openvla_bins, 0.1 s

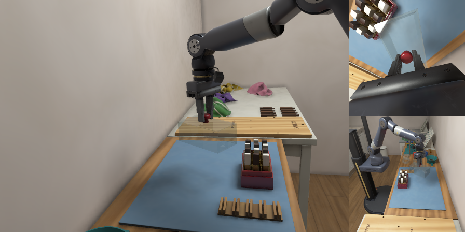R 100 2 871, 8 96 28, -74 24 -62, 29. Base. Camera 463, -8 -96 -27

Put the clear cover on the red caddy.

142 121 123 130 151 135 60 128 128 128
